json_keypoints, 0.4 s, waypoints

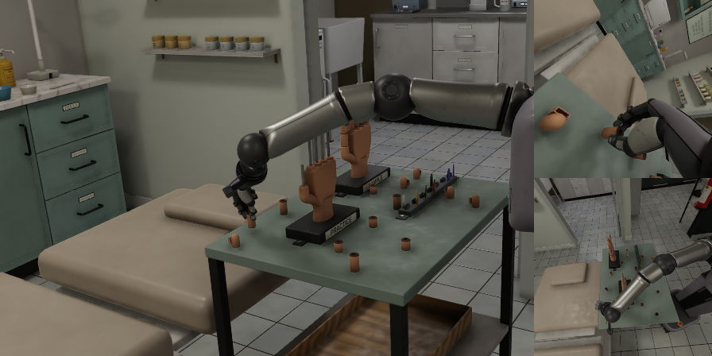R 676 -153 902, -15 -19 -97, 80 -60 0, 11, tips 13 28 104, 20 51 105, 6 53 105, -9 34 51. Base. Camera 93 1188 1468, 35 -88 -31, -94 -34 -8
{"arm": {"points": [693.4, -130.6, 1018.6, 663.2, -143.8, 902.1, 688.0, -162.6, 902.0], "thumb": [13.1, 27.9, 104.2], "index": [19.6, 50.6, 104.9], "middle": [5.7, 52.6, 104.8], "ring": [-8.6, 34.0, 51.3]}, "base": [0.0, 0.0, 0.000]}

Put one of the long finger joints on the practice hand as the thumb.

{"arm": {"points": [668.4, -126.2, 1103.9, 642.5, -142.7, 987.4, 658.5, -154.7, 987.3], "thumb": [13.2, 35.2, 102.0], "index": [19.7, 46.7, 103.8], "middle": [4.6, 47.7, 102.8], "ring": [-8.6, 35.0, 48.8]}, "base": [-0.1, 0.0, 0.000]}
